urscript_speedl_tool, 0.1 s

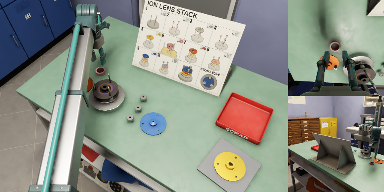R -221 760 809, 0 100 0, 90 0 -44, 38. Camera 845, -2 78 62, 100 3 0

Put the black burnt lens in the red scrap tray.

speedl(in_tool([-0.092, 0.083, -0.175, 0.00, 0.00, 0.00]), a=5)
rq_move(154)
